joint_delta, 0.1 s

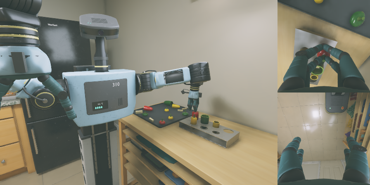R joints -11 134 39 106 -43 95 128, 381 -250 1219, 0 0 -100, 0 100 0, 112, tips 19 -66 131, 19 66 131, -19 66 131, -19 -66 131. L joints 105 27 92 108 79 77 -23, 107 620 976, 0 0 -100, -36 93 0, 0, tips 19 5 131, 19 -8 131, -19 -10 131, -19 11 131. Torso joints 710. Base. Camera 717 -216 1330, -82 52 -23, 54 84 -1

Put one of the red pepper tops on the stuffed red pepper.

L500500501500501499499511t500510500i500492500m500495500r500505500 B500500500
